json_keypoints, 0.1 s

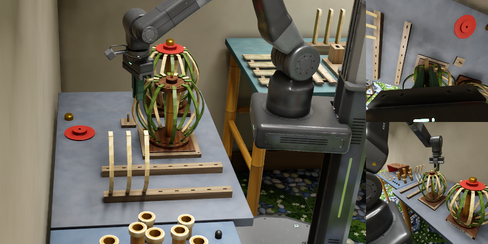R 543 150 959, -2 0 -100, 55 -84 -1, 10. Base. Camera 410 1807 1742, 0 -89 -46, -100 -2 5
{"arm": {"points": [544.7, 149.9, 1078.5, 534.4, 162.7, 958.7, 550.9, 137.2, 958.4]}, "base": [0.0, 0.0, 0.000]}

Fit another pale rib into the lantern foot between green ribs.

{"arm": {"points": [539.5, 146.3, 1078.7, 532.0, 155.0, 958.8, 543.1, 137.9, 958.7]}, "base": [0.1, 0.2, 0.000]}
